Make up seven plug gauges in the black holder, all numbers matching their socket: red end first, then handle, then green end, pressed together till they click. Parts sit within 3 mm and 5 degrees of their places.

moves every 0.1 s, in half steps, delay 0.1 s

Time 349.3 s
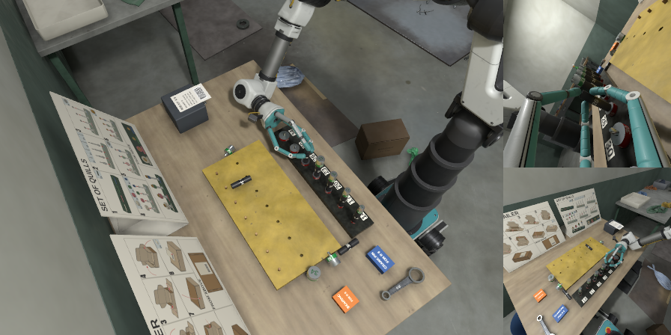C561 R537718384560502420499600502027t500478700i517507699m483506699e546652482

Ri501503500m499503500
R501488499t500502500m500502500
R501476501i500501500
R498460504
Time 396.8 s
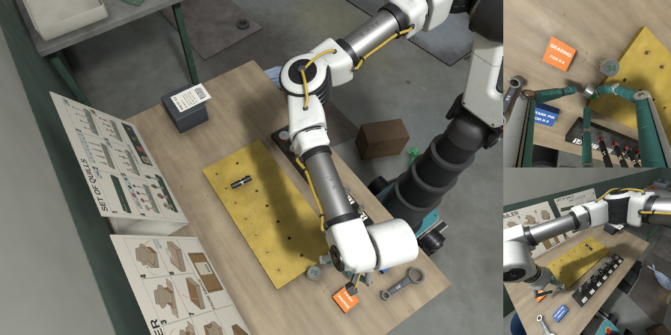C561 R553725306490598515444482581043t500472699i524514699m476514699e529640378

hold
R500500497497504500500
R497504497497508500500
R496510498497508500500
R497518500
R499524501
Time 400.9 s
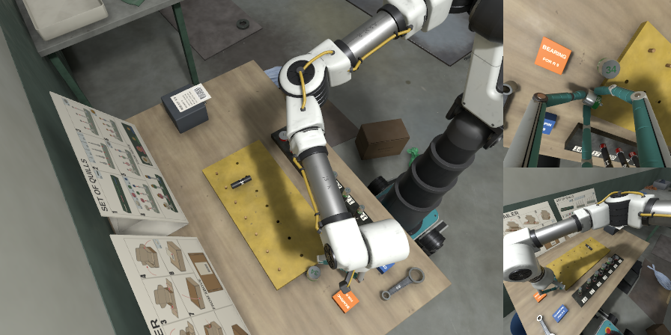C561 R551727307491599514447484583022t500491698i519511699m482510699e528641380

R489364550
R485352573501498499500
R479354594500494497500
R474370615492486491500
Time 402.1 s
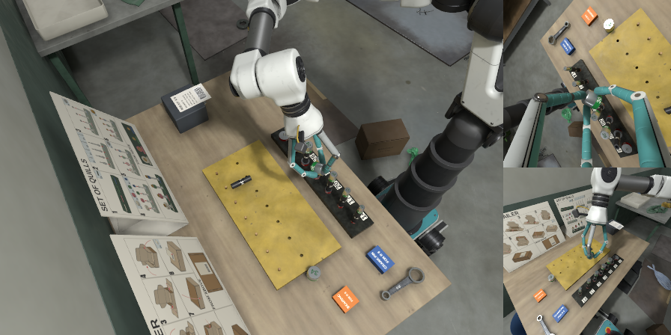C561 R540686357546586476428552546021t500492698i519511699m482510699e524631461

R457516629448504423500
R462528628447520426500
R468536626447532429500
R474546620447544435500
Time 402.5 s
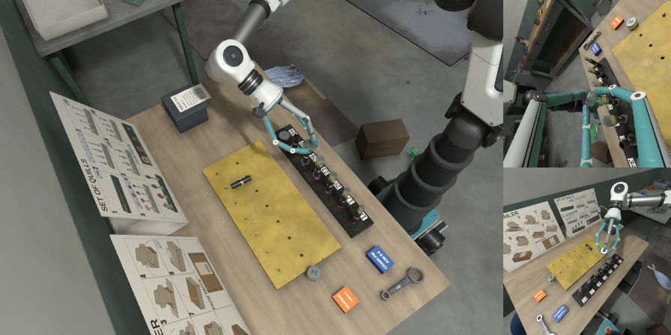C561 R535688376573549452460587529021t500492698i519511699m481509699e537634480

R477554615447550440500
R479566605452550452500
R484574593460544464500
R488572567472530477500
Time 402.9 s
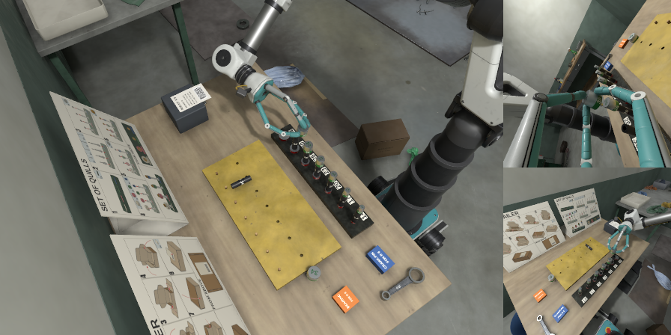C561 R531695392566511425493599509021t500492698i519511699m481509699e546637489

R495562542481518488500t500505499i488493496m513494496e505544488
R499540520e501534486
hold
hold
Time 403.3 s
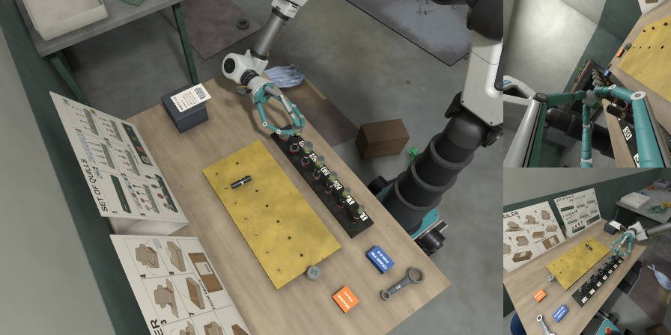C561 R529703397560501420499600501021t500492698i519511699m481509699e547642488

hold
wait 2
R504498499i488493496m514495495
R504502499500500503500
R504508499500500506500
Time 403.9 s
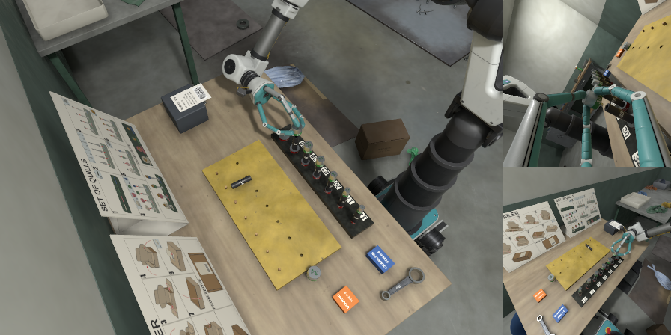C561 R529703397560502420499600501021t500492698i519510699m482510699e547642488

R504510499
R503512497
R503512497
R504512499
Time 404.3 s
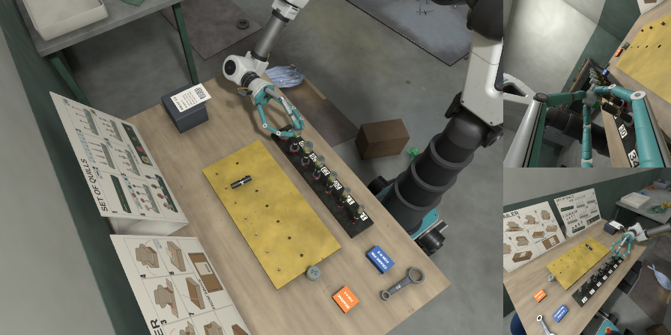C561 R529706397560503420497600501021t500492698i520510699m482510699e547643488

R503514500i486495496m512494496
R503516500499500499500
R501520501497500497500t500508497i487498496m511496497
R503522500496500496500
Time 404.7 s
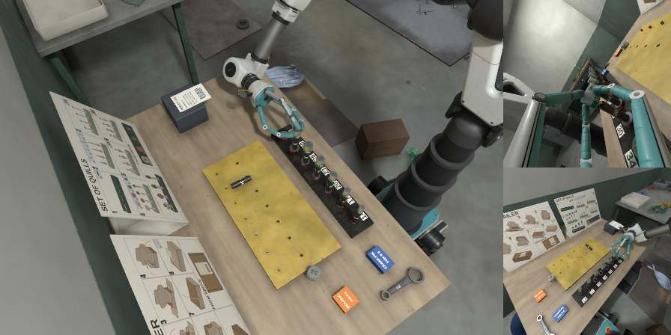C561 R529707396560501420497600500022t500488700i520506699m482506698e547646486

R501524501496500496500
R503526500496500496500
R500492500500500500500
hold
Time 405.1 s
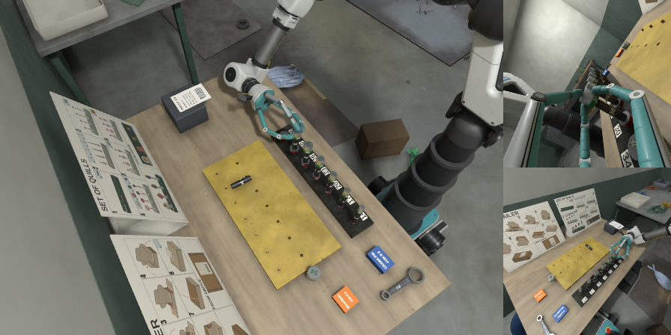C561 R529709396560497420500600496023t500486700i519506698m481504698e547650484

Ri489500497m512501497
hold
R503496500
Ri489495497m513497496
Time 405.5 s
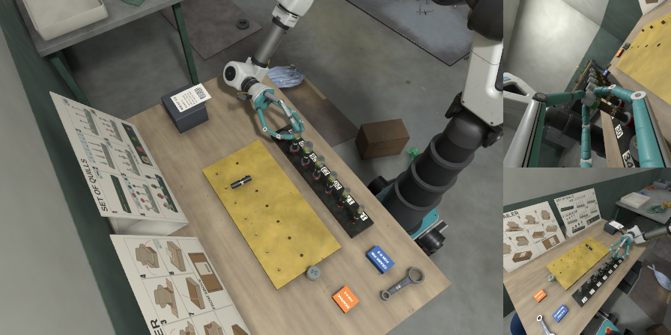C561 R529708396560499420499600498021t500491699i519510698m481508699e547648485

R504498502t500509497i487493496m516495495
R504504502497502497500t500513495i482490494m520492493
R504508502495502497500i481490494
R503514500493502495500t500513495m520492493
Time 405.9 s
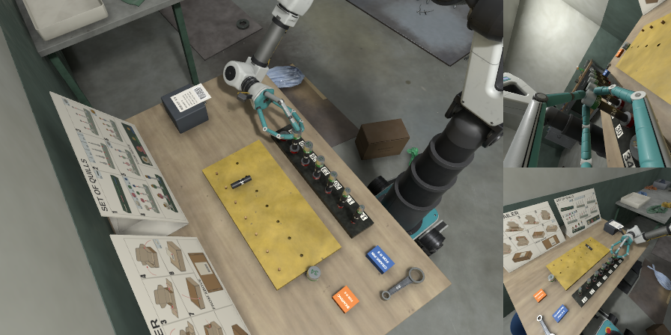C561 R529708397560498420500600497021t500491698i519509698m482508698e547648485

R503518500493500495500t500514495
R504520502t500514495i482493494m520495494
R504522502497500497500
R504522502
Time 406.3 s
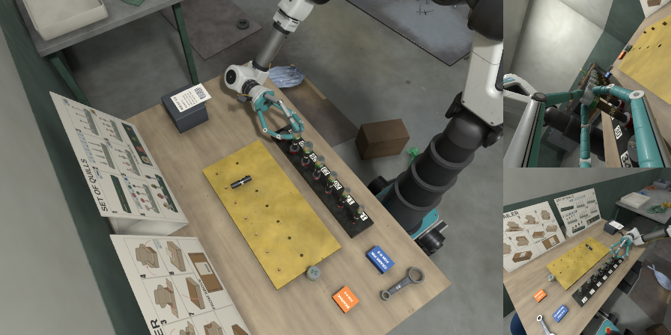C561 R529709397559493420502600493021t500487699i519506698m482505698e547652483

R503522500
R503522500
R504526502t500519494m519499495
R504528502t500521493i481496494m520496494
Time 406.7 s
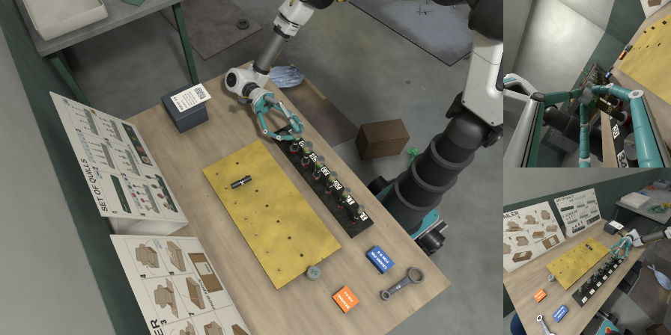C561 R529711397559491420503600492023t500484700i519504698m482502698e547655481

R504530502
R503496500503500500500
hold
R501492501
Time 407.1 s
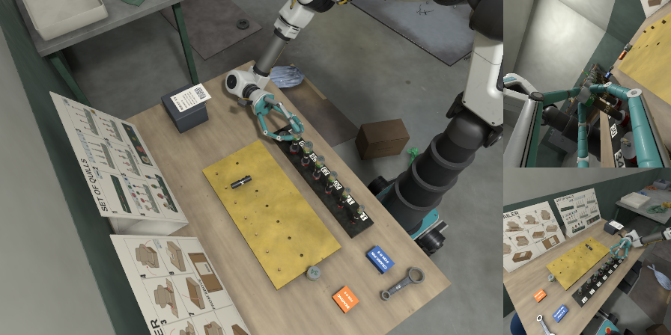C561 R529711397559491420503600491023t500483701i519502698m482500698e547655482

Rt500520493i480495494m521496493
Rt500518493i480493493m521494492
hold
R504502502t500509498i490496497m511496497
R504500502503500503500t500500501i500500501m500500501
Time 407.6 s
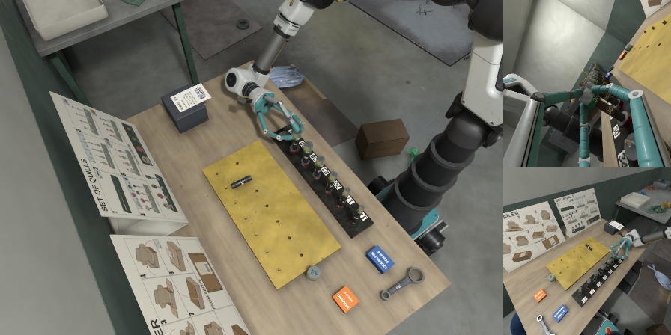C561 R529710397559491420503600492021t500486700i519505698m482503698e547654482

Rt500499500i501501500m499501500
Rt500499500i501501500m499501500
R504498499t500499499i501502499m499502499
Rt500499500i502502500m498502500
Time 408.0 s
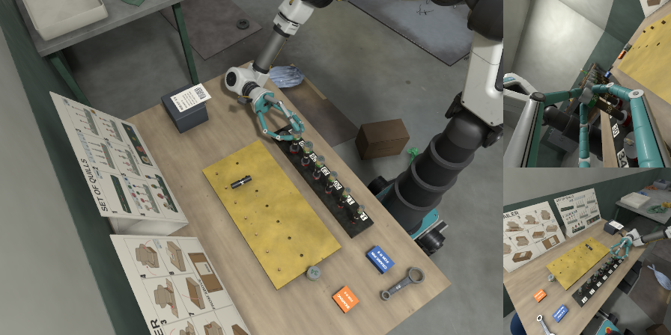C561 R529711397559493420502600493027t500482701i521505698m480504699e547653483

Rt500490499i505506500m495506500
Rt500490499i504507501m497507501
Rt500494499i502505501m500506501
R503494500i499502501
